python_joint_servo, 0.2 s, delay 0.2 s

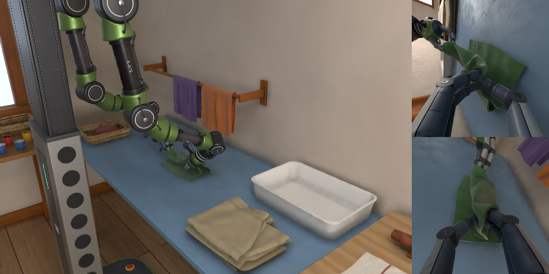R joints 9 1 66 33 -98 -50, 413 -94 84, 25 82 -51, 86 5 50, 0, tips 0 -6 145, 12 3 148, -12 4 147. L joints 7 -1 70 20 -75 -94, 421 107 71, 8 -86 -51, -16 50 -85, 0, tips 0 3 140, 12 -5 144, -12 -5 144. Torso joints 837. Base. Camera -406 -1345 811, 54 75 -38, 80 -60 -3
right.servo_j([0.158, 0.015, 1.144, 0.569, -1.703, -0.874])
right.gripper.move(0.000)
right.move_thumb(0.000, -0.006, 0.145)
right.move_index(0.012, 0.003, 0.148)
right.move_middle(-0.012, 0.004, 0.147)
left.servo_j([0.128, -0.022, 1.229, 0.348, -1.308, -1.640])
left.gripper.move(0.000)
left.move_thumb(0.000, 0.003, 0.140)
left.move_index(0.012, -0.005, 0.144)
left.move_middle(-0.012, -0.005, 0.144)
torso.move(0.837)
base.move(0.000, 0.000, 0.000)

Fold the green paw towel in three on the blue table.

right.servo_j([0.146, -0.003, 1.088, 0.486, -1.597, -1.006])
right.move_thumb(0.000, 0.023, 0.127)
right.move_index(0.012, -0.022, 0.133)
right.move_middle(-0.012, -0.019, 0.133)
left.servo_j([0.118, -0.047, 1.175, 0.340, -1.181, -1.723])
left.move_thumb(0.000, -0.014, 0.130)
left.move_index(0.012, 0.010, 0.136)
left.move_middle(-0.012, 0.011, 0.136)
